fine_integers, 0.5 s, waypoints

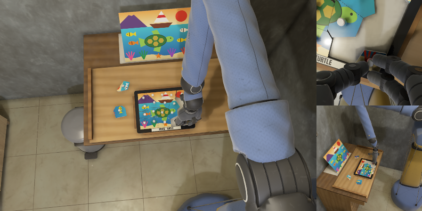R 131 -593 47, 0 0 -100, -97 -24 -1, 1, tips 0 -12 177, 15 14 179, -15 8 177. Base. Camera 322 -210 1348, -5 -35 -94, -99 14 0
13124,-59250,4691,-24644,19373,-13,52,0,-1200,17663,1517,1436,17858,-1517,769,17660,0,0,0

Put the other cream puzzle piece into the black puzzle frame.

12927,-59069,4394,-24643,19369,-9,0,0,-824,17542,1517,943,17694,-1517,778,17657,-2,8,2
